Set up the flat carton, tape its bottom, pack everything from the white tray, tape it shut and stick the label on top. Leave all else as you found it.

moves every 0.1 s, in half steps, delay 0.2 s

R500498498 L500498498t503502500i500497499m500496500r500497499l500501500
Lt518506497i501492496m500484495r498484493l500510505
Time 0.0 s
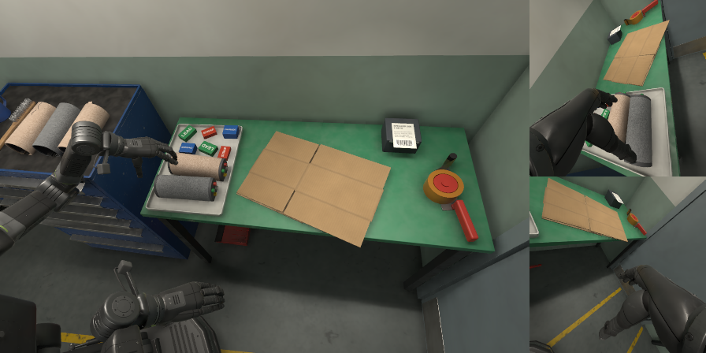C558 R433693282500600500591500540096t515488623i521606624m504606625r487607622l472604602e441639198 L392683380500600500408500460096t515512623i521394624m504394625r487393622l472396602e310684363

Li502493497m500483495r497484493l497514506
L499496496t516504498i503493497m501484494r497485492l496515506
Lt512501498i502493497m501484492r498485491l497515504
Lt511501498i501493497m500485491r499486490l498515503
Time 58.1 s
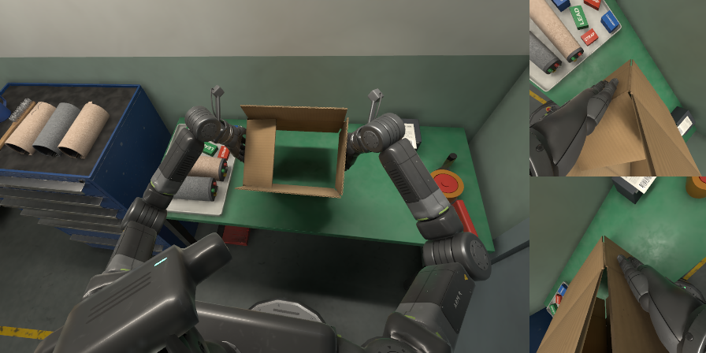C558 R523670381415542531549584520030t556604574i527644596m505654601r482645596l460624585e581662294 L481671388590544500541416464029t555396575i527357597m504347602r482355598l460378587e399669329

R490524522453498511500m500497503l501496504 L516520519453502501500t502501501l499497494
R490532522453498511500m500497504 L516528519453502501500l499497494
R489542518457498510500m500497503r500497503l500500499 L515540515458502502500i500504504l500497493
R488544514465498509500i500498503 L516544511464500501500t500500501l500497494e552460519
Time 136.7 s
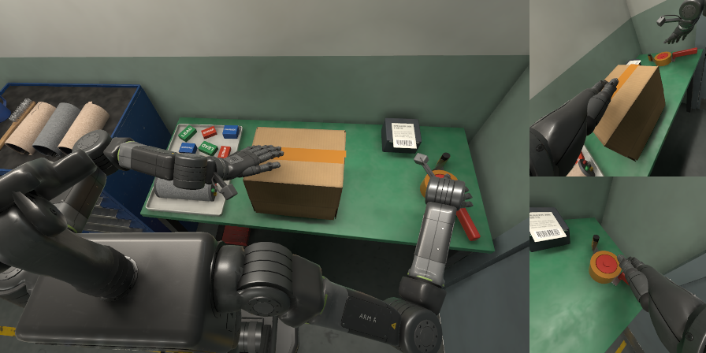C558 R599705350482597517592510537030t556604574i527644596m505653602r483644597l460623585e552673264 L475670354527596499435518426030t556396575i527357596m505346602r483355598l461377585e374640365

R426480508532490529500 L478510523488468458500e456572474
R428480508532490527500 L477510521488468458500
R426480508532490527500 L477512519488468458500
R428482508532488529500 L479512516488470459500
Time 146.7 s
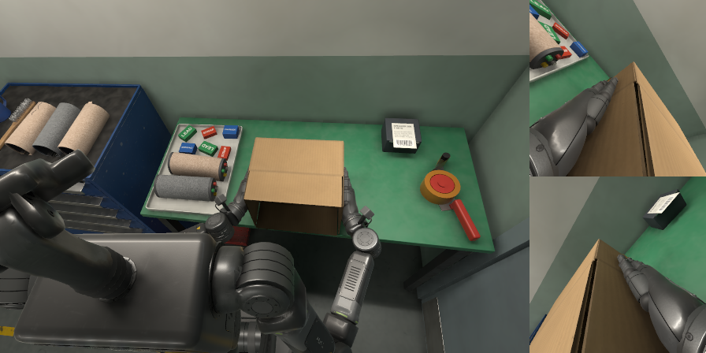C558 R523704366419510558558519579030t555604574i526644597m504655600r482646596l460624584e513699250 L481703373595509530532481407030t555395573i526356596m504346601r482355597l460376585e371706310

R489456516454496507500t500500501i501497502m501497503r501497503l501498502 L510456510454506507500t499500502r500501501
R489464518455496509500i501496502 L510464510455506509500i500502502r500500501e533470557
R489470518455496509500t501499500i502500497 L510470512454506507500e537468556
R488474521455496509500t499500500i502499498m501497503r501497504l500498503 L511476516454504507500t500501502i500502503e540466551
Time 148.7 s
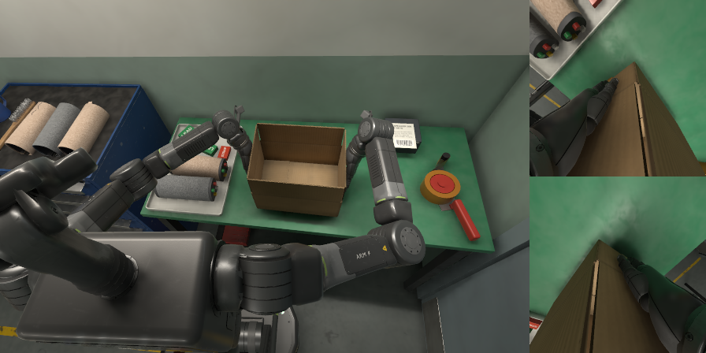C558 R526704383411546508543588480030t555604575i527643597m504653602r482645598l460623586e552666306 L483704391587545480547412505030t556396574i527356596m504346602r483355597l460376585e389662357

R511494496m501496505 L484492493r500501502e478486510
R533480494t501500500i500500501l500498502 L464478501i499503503r500500501e456480516
R549466491i500501500l500500499 L449466508r500499500e446480516
R543460492m500503497r500502498l500502497 L451462507t500499499i501499499m500499499l499499499
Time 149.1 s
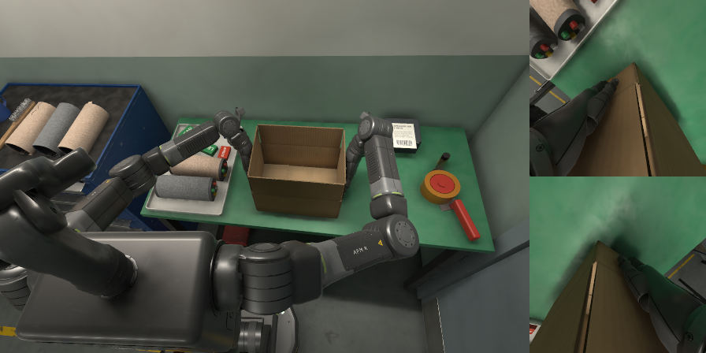C558 R527706384411545506542587476028t555604575i527643597m505651605r483642600l461621588e551667308 L482705391587544478547412508029t556397576i526358598m504348603r482356598l460376585e388660358

R523464494m499504496r499504497l500503497e512476498 L470466502i501497498m500498498
R509476496i500501498m499503496r499504497 L487476498r500499498
R504490497r499503497 Lt499499499
Rm500500499r500501499 L498498498t500500499i500499499
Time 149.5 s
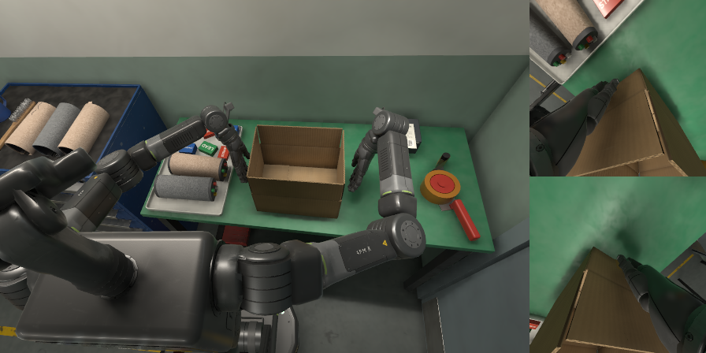C558 R534700383410544507541588477029t556604575i527644597m505652604r483642600l460622586e554663307 L474699393587543478546411508029t556397575i526358598m504348603r482355598l460376584e379656361

Ri500501498m500499500 Li500498498r500499498
Rm500503496
hold
L497498496
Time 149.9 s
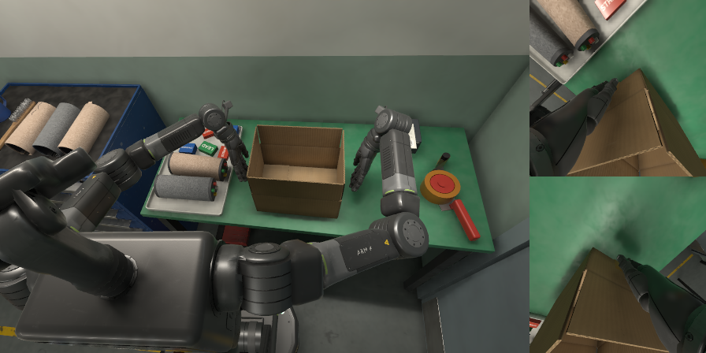C558 R535699383410544507541588477027t556604575i526642599m504650607r482645597l460623585e554662307 L474698393587543478546411508030t555396574i527356596m504347602r483357600l460376583e378656361

R497496494 L497498494r500497497
L497498494
Lr500497496
Lr500498497
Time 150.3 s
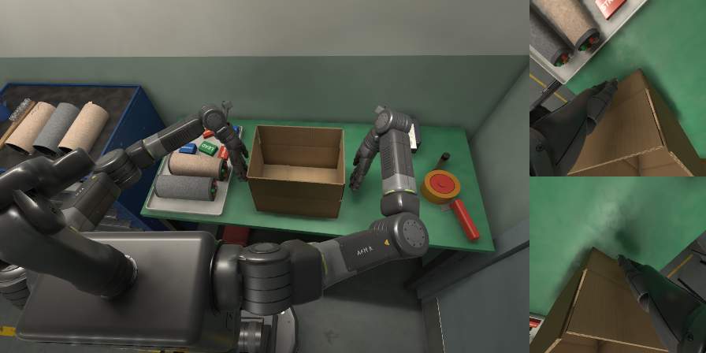C558 R535699382410544507541588477027t556604575i526641600m504650606r482645598l460623585e554662307 L474698393587543478546411508030t556397574i526356596m504347602r483356599l460376583e378656361

R500496498 Lr500500499
hold
L495496497r500501501
L485492497
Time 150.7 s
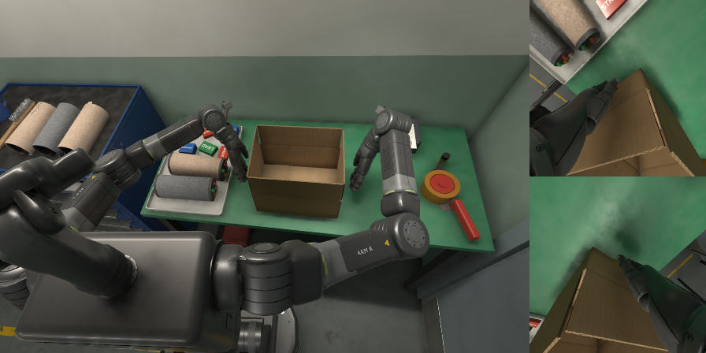C558 R535699382410544507541588477027t556604575i526641600m504650606r482645598l460623585e554662307 L474698392587543478546411508030t556397574i526356596m504347602r483355597l460376583e378656361

L469486500
L447478500
L431472501
L423470502
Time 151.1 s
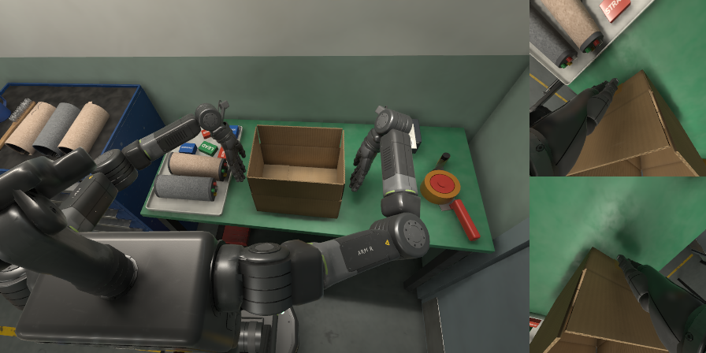C558 R535699382410544507541588477027t556604575i526641600m504650606r482645598l460623585e554662307 L470697392587543478546411508030t556397574i526356596m504347602r483355597l460376583e375656361

L431472501
L449478500
L469486498
L485492499
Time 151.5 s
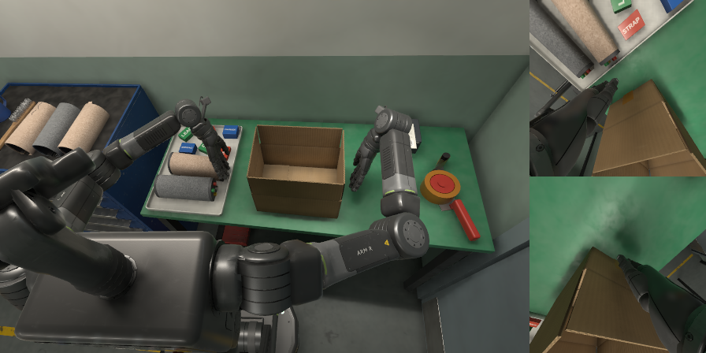C558 R535698382410544507541588477027t556604575i526641600m504650606r482645598l460623585e554662307 L456692393588543478546411508030t556397574i526356596m504347602r483355597l460376583e363655361

hold
hold
Li500500499
Lt507504503i500504504m500501501
Lt521526517i498514514m500509509r500504504l501501502
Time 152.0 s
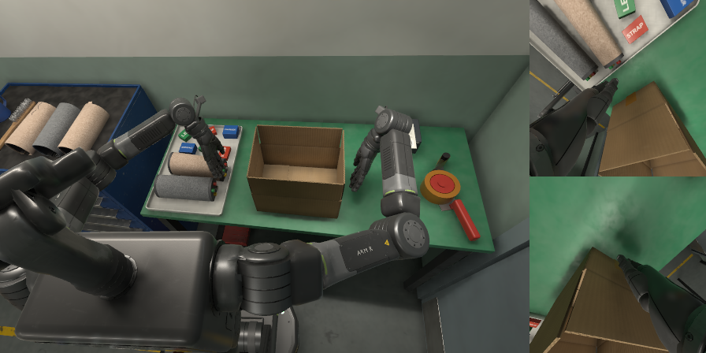C558 R535699382410544507541588477027t556604575i526641600m504650606r482645598l460623585e554662307 L454690393587543478546411508030t556397574i526356596m504347602r483355597l460376583e360655360

Lt518556535i496522518m500525517r502514513l503506507
Lt489582545i496529519m500539520r503522517l507512513
Lt444592535i497520512m500533513r504524516l510516515
Lt444565516i498513506m500522506r503518510l508510508
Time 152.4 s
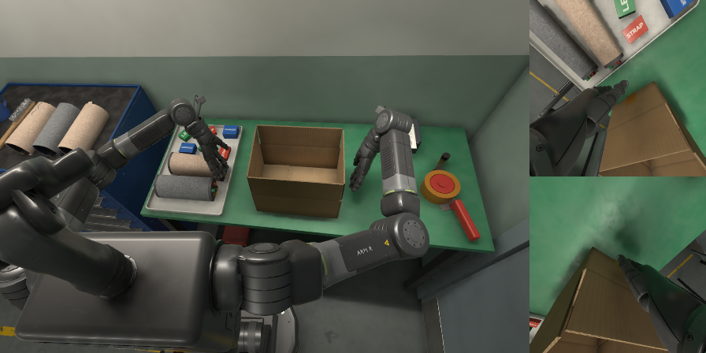C558 R535698382410544507541588477027t556604575i526641600m504650606r482645598l460623585e554662307 L454690393587543478546411508040t575419589i524371611m504357612r483360602l461378586e360655360

Lt465535502m500510502r502515506
Lt490514497r501511504l502503502
Lt493498500i500502501m500503500r500509503l501504503
L485496497502504502500t494495501i500505501m500505500r500509502l502506504
